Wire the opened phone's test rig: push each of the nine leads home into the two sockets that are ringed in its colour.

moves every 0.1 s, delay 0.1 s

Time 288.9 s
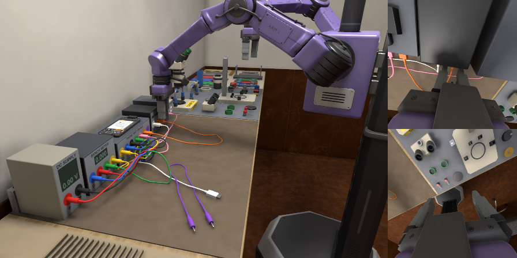C521 R564540578500600500554500584094e643484605 L471585505500600500523500597025e537488473

L523492445500475499500
L522496433500469499500
L522499425500465499500
L522500422500464499500
L523500421499463500500
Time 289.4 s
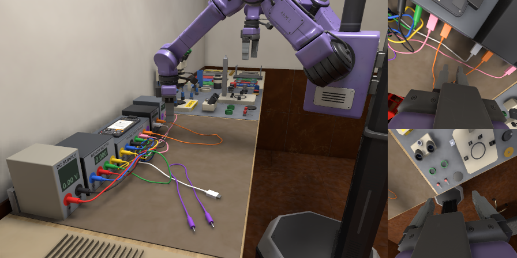C521 R564540578500600500554500584094e643484605 L480583480500600501484499599022e543476464

L523500421499463500500
L522500421499463500500
L522500421500463499500
L522500421500462499500
L522500421500463499500
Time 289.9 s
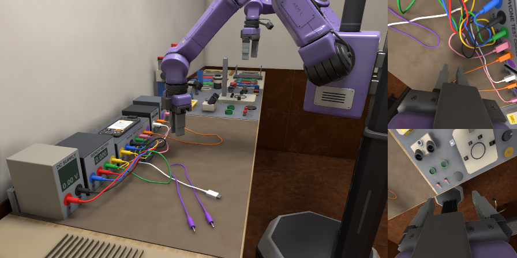C521 R564540578500600500554500584094e643484605 L489583446500600501434500575022e548469454

L522500421499463500500
L522500421499463500500
L522500421499463500500
L522500421500463500500
L522500421500463499500
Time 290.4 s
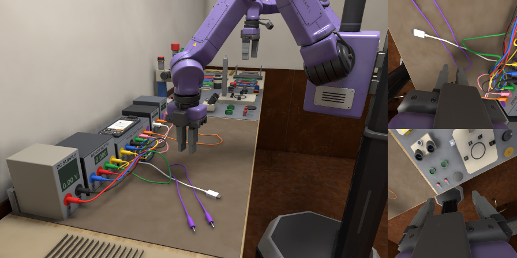C521 R564540578500600500554500584094e643484605 L496583418500600501407499538022e549468443

L522501421500463499500
L521502421499463499500
L521505424499464500500
L519509429499467500500
L516511441499473500500
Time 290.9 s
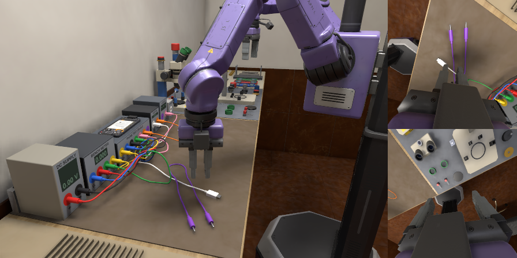C521 R564540578500600500554500584094e643484605 L505585385500600501401500485022e546472431

L512510458499481500500
L507507476499489500500
L503503489
hold
hold
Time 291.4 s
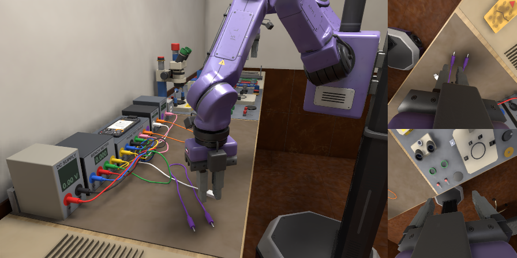C521 R564540578500600500554500584094e643484605 L508587376500600501404500472022e544475425

hold
L500505501500500500496
L499513502
L499527503500499500500
L499539503
L499538502
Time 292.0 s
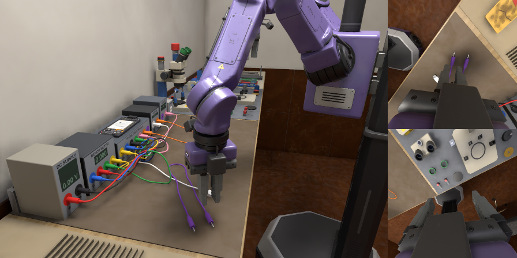C521 R564540578500600500554500584094e643484605 L507592377500600501404500471018e542478423

L500531501
L500517500499500500500
hold
hold
hold
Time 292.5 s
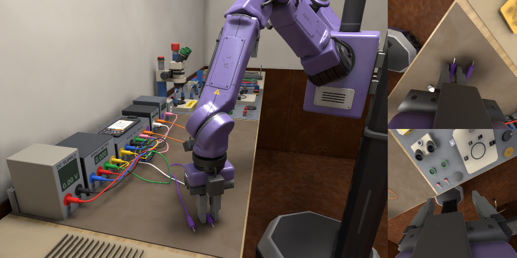C521 R564540578500600500554500584094e643484605 L507602377500600500404500471018e539482421

hold
L500500500500500500482
hold
hold
hold
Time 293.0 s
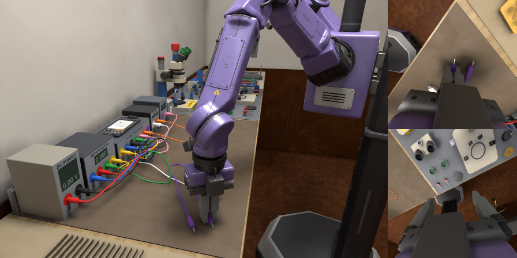C521 R564540578500600500554500584094e643484605 L507602377500600500404500471009e539482421

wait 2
L501495500
L500487501
L500470502500501500500
L499456507500503500500
L497451521500509500500
L494456537500516500500
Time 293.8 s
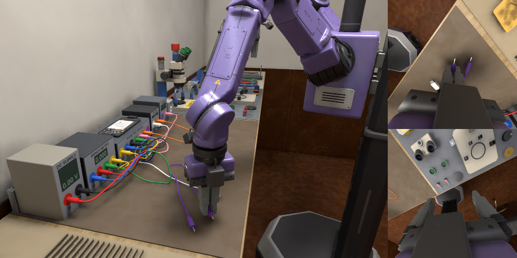C521 R564540578500600500554500584094e643484605 L507593378500600500404500472009e543476426

L490471557500524500500
L487485570500530499500
L485495579501534499500
L485499582501536499500
L485500583501536500500
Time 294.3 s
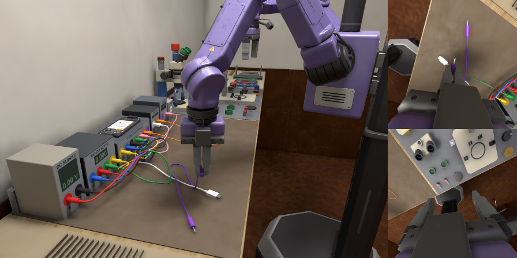C521 R564540578500600500554500584094e643484605 L503583402500600499400500507009e549468441

L485500583501536500500
L485500584501536500500
L484500584501536500500
L485500584501536500500
L485500584501536500500
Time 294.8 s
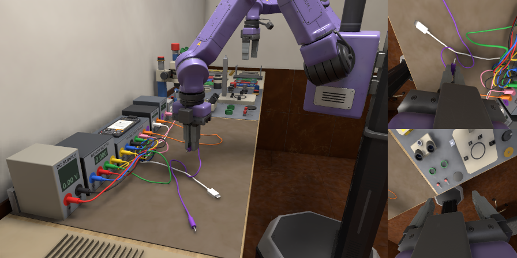C521 R564540578500600500554500584094e643484605 L497583435500600499416500554009e552467453

L485500584501536500500
L484500584501536500500
L484500584501536500500
L484500584501536500500
L484500584501536500500
